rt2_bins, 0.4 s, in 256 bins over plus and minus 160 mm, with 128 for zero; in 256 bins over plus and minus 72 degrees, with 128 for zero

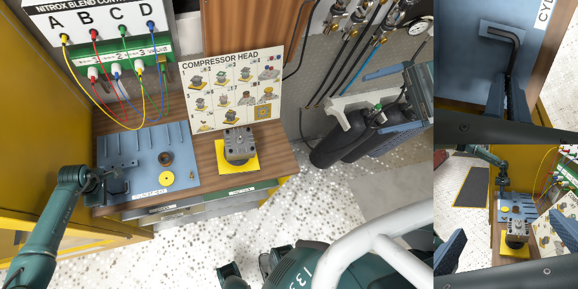R 382 -243 395, 12 95 -29, 95 -2 31, 110. L 453 476 24, 0 0 -100, -100 4 0, 6. Base. Camera 190 168 807, 41 -11 -91, -26 -97 0

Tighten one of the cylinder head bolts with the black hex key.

0 129 136 127 127 135 125 93 128 127 143 128 128 128 255 128 128 128
